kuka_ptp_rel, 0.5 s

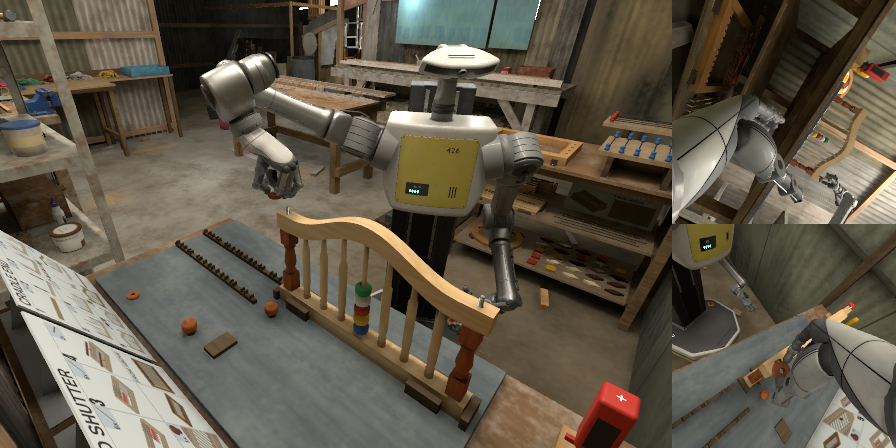R joints 113 94 -89 110 139 -82 -47, 491 -359 1061, -5 -16 -99, 6 99 -16, 12, tips 16 31 122, 18 72 123, 7 47 72, -10 45 64. L joints -40 10 -5 101 143 -62 18, 260 138 634, 32 -56 77, -84 22 50, 104, tips 9 10 133, 25 -112 135, 6 -113 135, -11 -113 131. Torso joints 570. Base. Camera 1168 -89 1395, -85 -17 -49, -20 98 2

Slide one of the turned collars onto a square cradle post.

R: PTP_REL {A1 1.23, A2 -3.13, A3 -1.89, A4 1.70, A5 0.98, A6 2.69, A7 -0.46}
R: GRIP(0.0)
